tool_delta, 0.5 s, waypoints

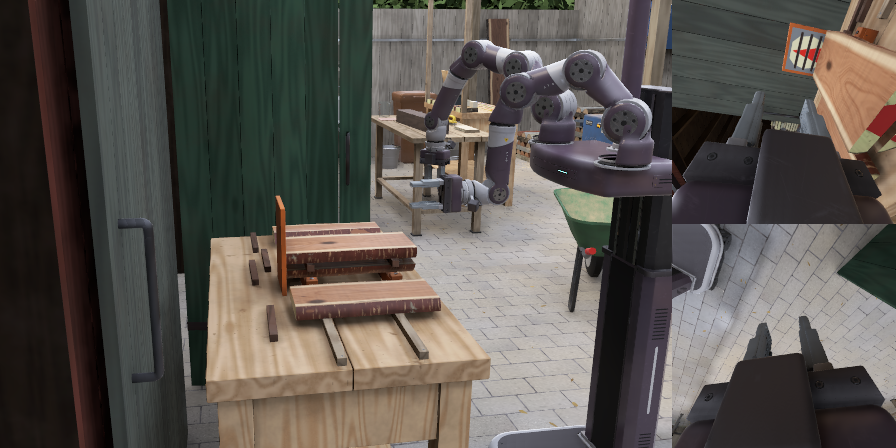R 344 489 2312, 1 100 0, -80 1 60, 36. L 209 396 1737, -99 1 -17, 1 100 0, 46. Base. Camera 630, 0 26 96, 100 0 0

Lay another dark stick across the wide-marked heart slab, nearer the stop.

R501500500 L499500500 B507474545
